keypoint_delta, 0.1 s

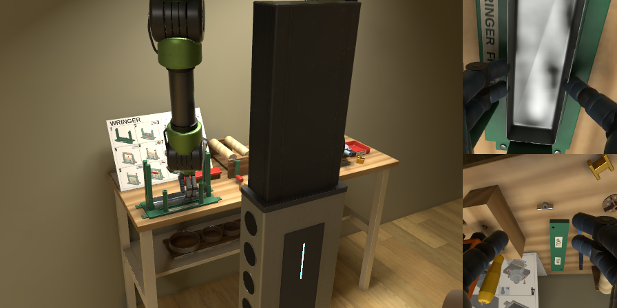R 278 658 1604, 0 94 34, -94 12 -31, 60, tips 0 -39 145, 12 38 146, -12 38 146. L -169 803 1451, -6 99 -8, -47 5 88, 50, tips 0 31 145, 12 -35 147, -12 -36 146. Base. Camera 840, 0 40 92, 100 -1 0

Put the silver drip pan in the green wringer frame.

R500500500504499502496501499t500500500i500500500m500500500 L500499500507500487493502513t500495499i500506499m500503500 B500500500
